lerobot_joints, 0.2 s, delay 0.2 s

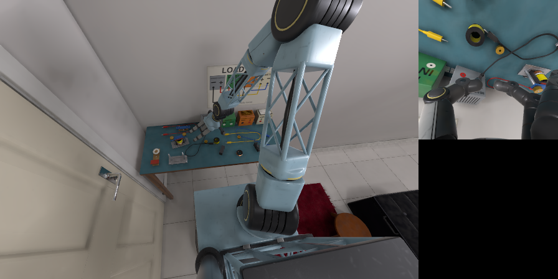R joints 16 31 24 133 -14 0 -98, 610 110 904, 30 23 -92, -44 89 8, 20, tips 0 -23 158, 30 125 157, 0 20 160, -30 122 159. Torso joints 523. Camera 12 195 1667, 55 -9 -83, -15 -99 0
{"j1.pos": 15.9, "j2.pos": 31.3, "j3.pos": 24.3, "j4.pos": 132.5, "j5.pos": -13.7, "j6.pos": -0.5, "j7.pos": -98.3, "grip.pos": 13, "thumb_x.pos": 0.0, "thumb_y.pos": -22.9, "thumb_z.pos": 158.0, "index_x.pos": 30.3, "index_y.pos": 124.9, "index_z.pos": 156.8, "middle_x.pos": 0.0, "middle_y.pos": 20.4, "middle_z.pos": 160.2, "ring_x.pos": -30.3, "ring_y.pos": 122.1, "ring_z.pos": 159.4, "t1.pos": 523.1}

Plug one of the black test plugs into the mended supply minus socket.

{"j1.pos": -0.5, "j2.pos": 27.9, "j3.pos": 9.0, "j4.pos": 137.1, "j5.pos": -8.2, "j6.pos": -9.8, "j7.pos": -107.8, "grip.pos": 13, "thumb_x.pos": 0.0, "thumb_y.pos": -23.2, "thumb_z.pos": 158.3, "index_x.pos": 30.3, "index_y.pos": 125.0, "index_z.pos": 156.8, "middle_x.pos": 0.0, "middle_y.pos": 20.7, "middle_z.pos": 160.4, "ring_x.pos": -30.3, "ring_y.pos": 126.3, "ring_z.pos": 155.3, "t1.pos": 523.4}
